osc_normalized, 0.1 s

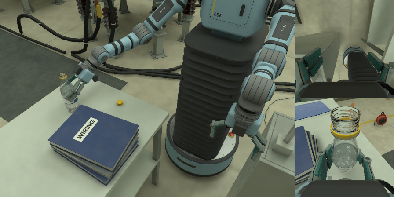R 596 -512 112, 75 -32 -58, -39 -92 0, 62. L 553 212 214, 0 0 -100, 0 -100 0, 120. Camera 1038 209 804, -61 -39 -69, -54 84 0

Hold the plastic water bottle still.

[0.000, 0.000, 0.000, 0.000, 0.000, 0.000, 0.16, 0.000, 0.000, 0.000, 0.000, 0.000, 0.000, -1.00]
